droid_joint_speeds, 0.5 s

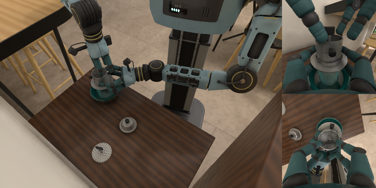R joints 115 77 -116 136 -87 85 8, 343 -260 160, 0 0 -100, -65 -76 0, 33, tips 18 -25 131, 19 24 131, -19 24 131, -19 -24 131. L joints 35 4 -92 90 125 28 2, 354 -269 94, 48 -87 -7, -88 -48 0, 52, tips 19 33 130, 19 -35 131, -19 -38 131, -19 38 131. Torso joints 742. Base. Camera 748 77 654, -54 -25 -80, -36 93 -5

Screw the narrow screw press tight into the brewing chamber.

[-0.12, 0.13, 0.13, -0.04, -0.02, 0.07, -2.36, 0.79, 0.000, 0.008, 0.000, 0.000, -0.010, 0.000, 0.000, -0.008, 0.001, 0.000, 0.009, 0.000, 0.00, 0.00, 0.00, 0.00, 0.00, 0.00, 0.00, 0.66, 0.000, 0.000, 0.000, 0.000, 0.000, 0.000, 0.000, 0.000, 0.000, 0.000, 0.000, 0.000, 0.000, 0.000, 0.000, 0.000]
